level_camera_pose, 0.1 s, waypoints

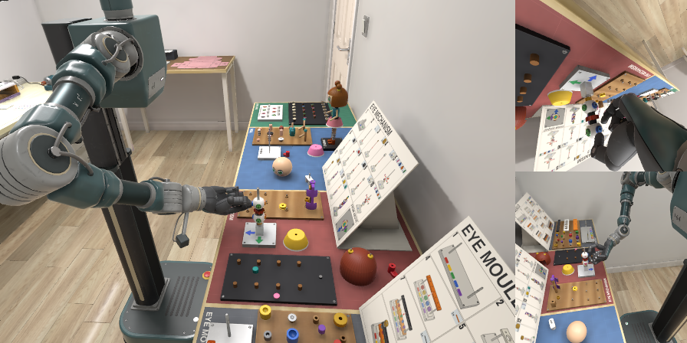R -29 504 676, 99 -10 4, 5 74 67, 8, tips 17 30 107, 18 63 108, 7 44 71, -10 41 61, -22 40 56. Base. Camera 615, -2 52 85, 100 4 0
R493626419599490504505574567008t500500500i500500500m500500500r500500500l500500500 B500500500

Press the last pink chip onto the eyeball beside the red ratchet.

R489626419600493500505571570010t500499500m500500502r500500501l500500502
